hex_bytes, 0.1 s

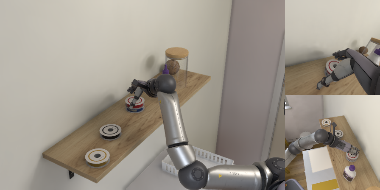R -50 603 1112, -61 79 13, -3 -18 98, 81, tips 12 -13 102, 18 90 104, 3 91 105, -11 93 101. Camera 663, 0 47 88, 100 1 0

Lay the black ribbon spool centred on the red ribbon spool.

84977283189D83975800B8007EA7F8800800800800800800800800800
